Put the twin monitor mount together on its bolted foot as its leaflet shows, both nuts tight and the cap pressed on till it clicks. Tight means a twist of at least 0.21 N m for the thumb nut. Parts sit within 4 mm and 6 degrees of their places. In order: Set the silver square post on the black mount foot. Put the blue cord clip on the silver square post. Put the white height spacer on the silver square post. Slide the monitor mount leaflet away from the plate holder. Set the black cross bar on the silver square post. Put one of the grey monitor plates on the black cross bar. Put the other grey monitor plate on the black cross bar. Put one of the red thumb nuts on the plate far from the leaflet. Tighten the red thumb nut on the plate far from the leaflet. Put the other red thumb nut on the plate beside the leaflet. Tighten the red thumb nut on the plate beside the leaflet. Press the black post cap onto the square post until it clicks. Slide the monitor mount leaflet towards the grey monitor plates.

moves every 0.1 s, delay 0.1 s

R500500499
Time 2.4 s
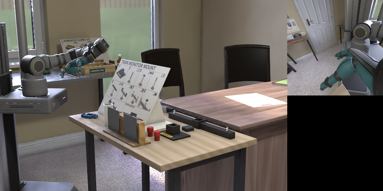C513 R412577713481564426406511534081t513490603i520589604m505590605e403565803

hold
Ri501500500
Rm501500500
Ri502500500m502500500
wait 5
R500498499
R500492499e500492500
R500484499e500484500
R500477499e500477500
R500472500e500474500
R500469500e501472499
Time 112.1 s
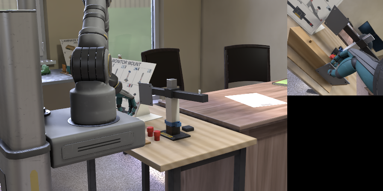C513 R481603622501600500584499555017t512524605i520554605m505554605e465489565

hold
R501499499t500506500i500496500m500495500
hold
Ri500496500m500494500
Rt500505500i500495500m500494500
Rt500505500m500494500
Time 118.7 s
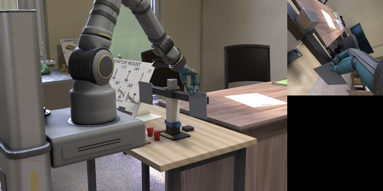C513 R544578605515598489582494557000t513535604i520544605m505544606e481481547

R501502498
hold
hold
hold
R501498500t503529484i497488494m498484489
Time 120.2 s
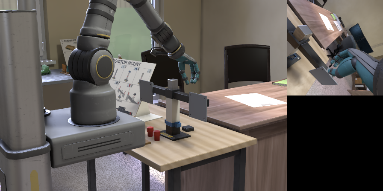C513 R542567605514599491582494556016t513525605i521554605m505554605e478478541

hold
hold
R489493504500493497500t500497500i499503501m500503500
R475488509499485495500t500491500i499508501m500508500
R458491514499477493500t500488500i500512500m500512500
R447501516498474493500t500490500
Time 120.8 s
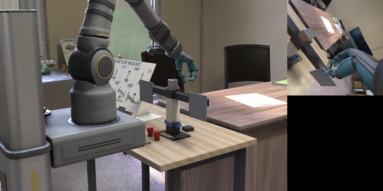C513 R539565607517598492577492563022t513522605i520557606m505557605e475477538

R442514518498474494500
R443523518497476495500
R448531519497477496500
R454537521496478497500
R462544524496479499500
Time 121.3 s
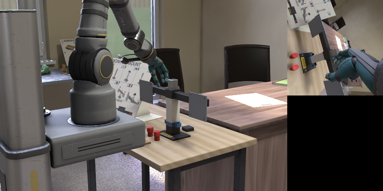C513 R514571615530595497546488588041t513512605i520566605m505567605e470476538

R472548528497480502500
R487551531497482505500
R499551533497483509500
R508546529497487514500
R513539522498492519500
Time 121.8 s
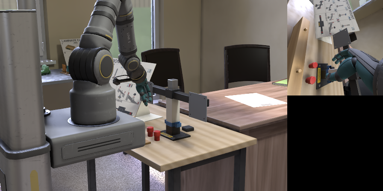C513 R502593628526596500517496598042t513512605i520566605m505567605e481486556

R513527513500497520500
R510516506502501516500
R506506502502502510500
hold
hold
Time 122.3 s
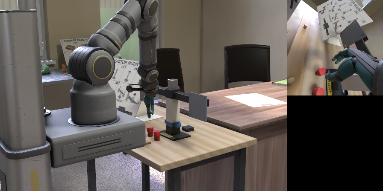C513 R505606635502600500512500599042t513512605i520566605m505567605e499498559

hold
R501512499
R501524498
R501532498
R501531499
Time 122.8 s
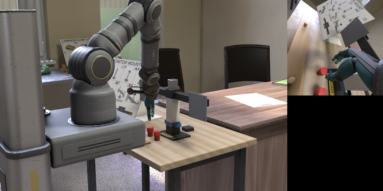C513 R505610634500600500513500599042t513512605i520566605m505567605e503501559

R501527499
R501521499
R500512499
hold
hold
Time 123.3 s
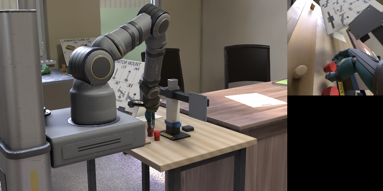C513 R505622634500600500512500599042t513512605i520566605m505567605e508511562

hold
R501500499500500501500
Rt500504500i500497500m500497500
Rt500509500i500492500m500491500
R500499500t500506500i500493500m500493500
Rt501511498i499495500m500495499
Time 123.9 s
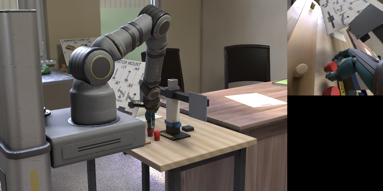C513 R505622634500600500512500599036t513515605i520564605m505564605e508511562

Rt500501500i500499500m500498500
Rt500503500i500496500m500495500
Rt500497500
Rt500498500i500496500
Rt501515496i499495499m500494498
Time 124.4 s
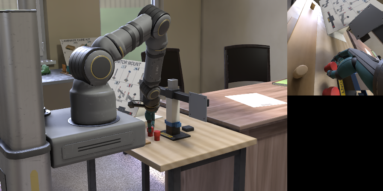C513 R505622634500600500513500599024t513520604i520557605m505557606e508511562

Rt503531489i498488496m499489495
R501498499t504538482i497484494m499485492
R501488499t504533485
R500475499500499499500t503530487i498483494m500484493
R499463497500494498500t503526489i499485495m501486494
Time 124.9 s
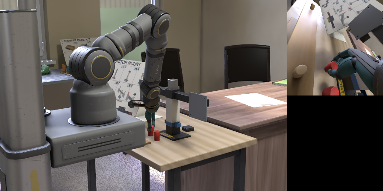C513 R505621634500600500513500599019t513525604i519557605m504556605e508510561

R499456492499489497500t502523491i499488496m501488495
R502450483498483495500t501519494i498490497m500490496
R506448474498478494500t501515496i498492498m499492497
R512448467498477495500t501512497i498494499m500493498
R519451463498478497500t501511497i499495499m500494498e500477449
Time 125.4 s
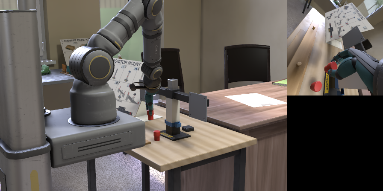C513 R506600629506600499493501600020t512523604i520556605m505556605e502495551

R525455462499480500500t501510497m500495498e501483451
R530457463500481501500t501509498m500495498
R536459465502483503500t501511497i499493498m500494498
R540461466503485504500t501513497
R545465468504486505500t502515496i499492498m500493498
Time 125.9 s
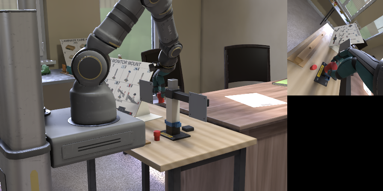C513 R517579613508600502462502593021t512523604i520556605m505556605e502487530

R549468470504487506500
R553472474505489507500m500493497
R556477477506490507500t501514496
R556487482507491508500t501513496i498493498
R551498488508492508500m500494498
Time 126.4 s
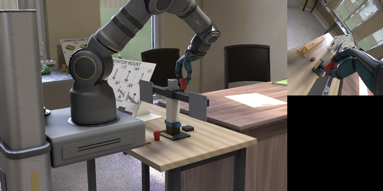C513 R539565600498599510445490583020t513523604i521556605m505555605e510493520

R538510493507495507500
R523516497505497505500t501514496
R510513499t502515496i499492498m500493498
hold
hold
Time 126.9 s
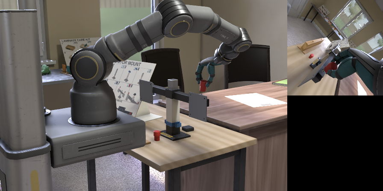C513 R554568597487597519440477577020t513523604i520556605m505556605e521508521

Rm500493497
hold
Rt501513497i498493498
Rm500494498
R500500501
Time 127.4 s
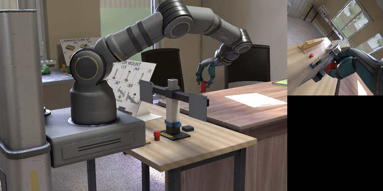C513 R554568597487597519440477577020t513523604i520556605m505555605e521508521

Ri499493498
hold
R500499500
hold
Rt501512496i499494498m500495498
hold
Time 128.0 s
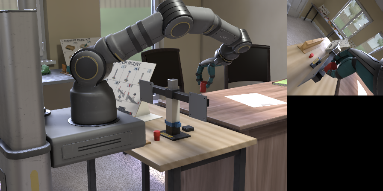C513 R554568598487597519440477577020t513523605i520556605m505555605e521508521

R499500500t501512497
R497501499t501515496i499493498m500494498
R497503499t501519494i499490497m500491497
R498504499t502520493
R500505500t502519494
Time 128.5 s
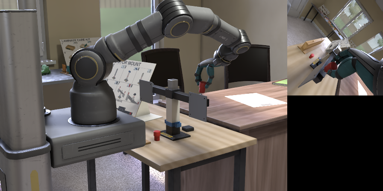C513 R553569597487597519440477577020t512523604i520556605m505555605e521508521

R500504500t502518494
R500504500
R499503502t502516495i498491498m500492497
R498502503500500499500t502515496i498492498
R497500504499500498500m500493497
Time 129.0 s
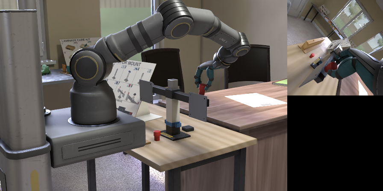C513 R553571598487597519440477577020t513523604i521556605m505556605e521509521

R497499504496500497500t501514496
R497499505492500495500t501514496i498492498
R497499505490500493500i499493498m500494498
R497499504489500493500t501514496
R498500503490500494500
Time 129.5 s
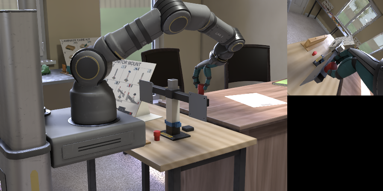C513 R552571600494599509439490578020t513523604i520556605m505555605e520505524

R499501501493500495500
R500502500496500497500t501513497
R500503499
R500503500
R500502500i498494498
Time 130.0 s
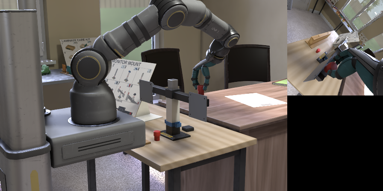C513 R552572600500600500439500579020t512523604i521556605m505556605e518502528

R500500500
R500498500
R500496500
R500496500t502514496
R501496500
hold
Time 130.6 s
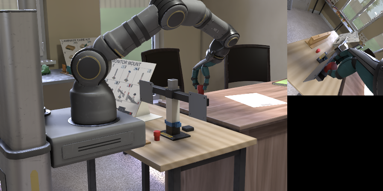C513 R552571600500600500439500579020t512523605i520556605m505556605e517502528

Rt502514496i499492498m500493497
R500499499t502515496
Ri499491498m500492497
hold
R501499499500510500500
R501499499500527500500
R501500499500542500500t502513496i498492498m500493497
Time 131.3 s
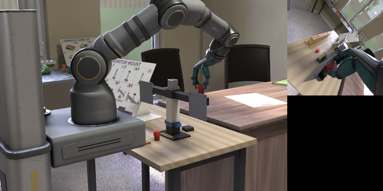C513 R552571600500600500441500581020t513523604i521556605m505556605e517502527

R500500499500549500500t502512497i498493498
R501500499501550500500t502511497m500494498
R501500499501550500500
R501500499501546500500t502512497
R501500499500541500500
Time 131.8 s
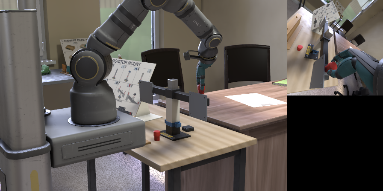C513 R552572600500600500510500600021t513523604i520556605m505556605e504488524

R501500499500535500500
R501499499500530500500
R501499499500527500500
R500498499500525500500
R500498500500524500500
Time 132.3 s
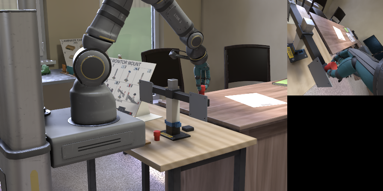C513 R552572600499600500561500579021t513523605i520556605m505556605e491481534

R500499500500524500500
R501499500500524500500
R501499500500524500500
R501499499500525500500
R501499499500526500500
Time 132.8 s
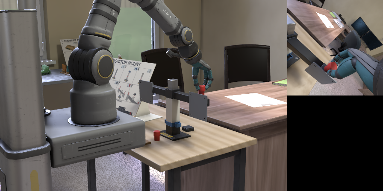C513 R552572600499600500586501550021t513523605i520556605m505556605e480480545

R501499500500528499500
R501499500499532499500
R501499500499538499500
R501499500500544500500
R501499499500548500500
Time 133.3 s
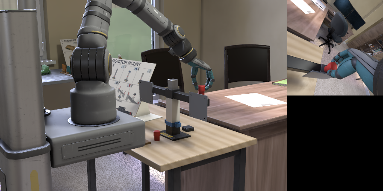C513 R552572600500600500600500505021t513523605i520556605m505556605e470485559

R501499499500549500500
R501500499500549500500
R501500499500549500500t500513496i499494498m500495498
R501500498500550500500
R502500498500552500500t501512496
